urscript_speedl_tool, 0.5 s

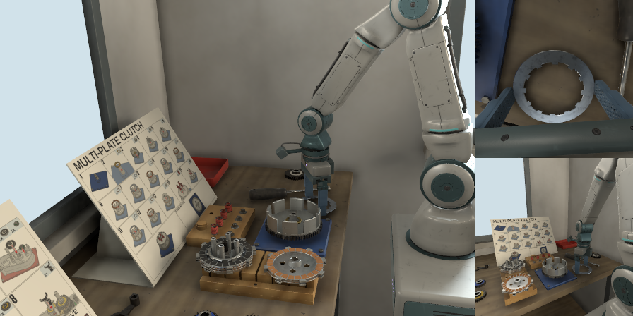R 174 562 1139, 0 100 0, -14 0 99, 107. Base. Camera 1402, -2 35 94, 100 6 0

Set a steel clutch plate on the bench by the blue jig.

speedl(in_tool([0.002, 0.000, 0.013, 0.00, 0.00, 0.00]), a=5)
rq_move(19)
set_base([0.000, 0.000, 0.000])
